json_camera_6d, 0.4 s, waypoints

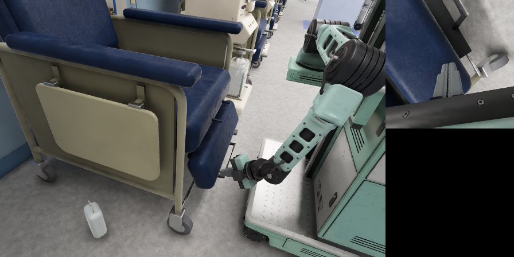R 118 169 872, -63 20 75, 35 93 5, 0. Camera 951, 6 -81 -59
{"arm": {"position": [0.118, 0.169, 0.872], "rotation": [0.694, -0.298, 0.655, 0.353, 0.934, 0.051], "gripper": 0.000}}

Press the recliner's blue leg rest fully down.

{"arm": {"position": [0.129, 0.169, 0.878], "rotation": [0.678, -0.326, 0.659, 0.374, 0.925, 0.073], "gripper": 0.036}}
